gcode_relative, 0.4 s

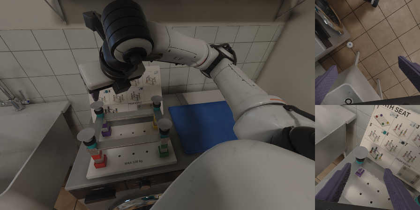R 484 -194 314, 71 -7 -70, -10 -99 -1, 70. L 400 240 286, 0 0 -100, -48 88 0, 128. Base. Head -46 37. Camera 131 -62 520, 56 -57 -60, -72 -70 0

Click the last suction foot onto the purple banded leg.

M2
